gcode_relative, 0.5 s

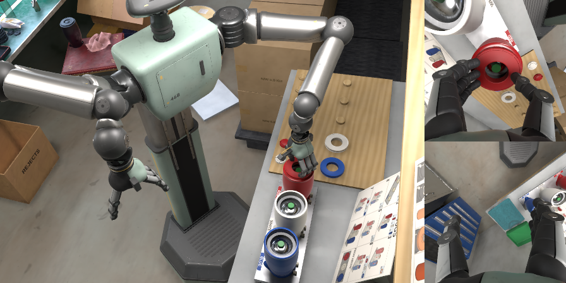R 381 -351 1368, -1 0 -100, 0 100 0, 126, tips 0 -75 145, 23 74 147, 0 74 147, -23 74 147. L 422 216 1023, 1 0 -100, -99 10 -1, 56, tips 0 38 144, 23 -35 146, 0 -35 146, -23 -35 146. Base. Camera 1053 -483 2300, -56 32 -76, 62 78 -12

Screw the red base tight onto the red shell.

T1 G91 G1 X0.2 Y-0.3 Z-0.1
T2 G91 G1 X0.2 Y0.5 Z-1.5 A-0.1 B0.3 C-46.2 S56.1
T2 M100 (index) 0.0 -1.2 0.8
T2 M100 (middle) 0.0 -1.2 0.8
T2 M100 (ring) 0.0 -1.0 0.1
